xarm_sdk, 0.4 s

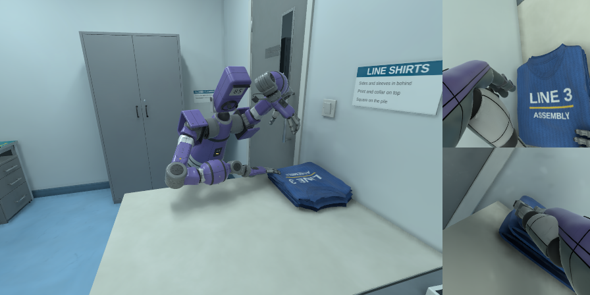R 377 83 799, 14 45 -88, 24 85 47, 23, tips 55 104 74, 27 138 103, 5 146 109, -17 138 105. L 484 77 1128, -35 37 -86, -92 -30 24, 96, tips 15 12 123, 21 -106 124, 4 -106 126, -12 -107 121. Base. Camera 1126 -679 1334, -80 52 -30, 55 83 -2
right.set_servo_cartesian([377.3, 83.3, 799.1, 152.1, 0.5, 164.0])
right.set_gripper_position(205)
right.move_thumb(55.5, 103.7, 74.3)
right.move_index(27.3, 137.8, 102.9)
right.move_middle(4.7, 146.0, 109.4)
right.move_ring(-17.3, 137.6, 105.1)
left.set_servo_cartesian([484.1, 76.8, 1127.8, 164.4, 26.2, -79.0])
left.set_gripper_position(850)
left.move_thumb(15.0, 12.2, 123.0)
left.move_index(21.1, -106.0, 124.1)
left.move_middle(3.9, -106.2, 125.6)
left.move_ring(-12.5, -106.7, 121.3)
base.move(0.0, 0.0, 0.0)

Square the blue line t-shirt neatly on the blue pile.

right.set_servo_cartesian([376.7, 82.1, 833.4, 154.1, -0.1, 164.0])
right.set_gripper_position(184)
right.move_thumb(55.9, 103.9, 74.3)
right.move_index(26.9, 141.1, 98.8)
right.move_middle(6.1, 139.1, 115.0)
right.move_ring(-17.2, 137.8, 105.1)
left.set_servo_cartesian([484.5, 76.7, 1127.7, 164.4, 26.2, -79.0])
left.move_thumb(15.1, 11.8, 123.4)
left.move_index(21.0, -105.3, 124.3)
left.move_middle(3.9, -106.4, 125.6)
left.move_ring(-12.4, -106.4, 122.1)
